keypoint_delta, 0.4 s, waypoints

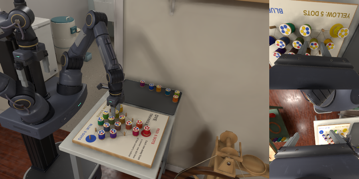R -368 420 716, 0 100 0, 35 0 94, 110. L -75 732 892, 0 100 0, 38 0 93, 46. Base. Camera 791, 2 55 84, 100 -4 0

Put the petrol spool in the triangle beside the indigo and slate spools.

R500500500500500501500501501 L542465533 B500500500
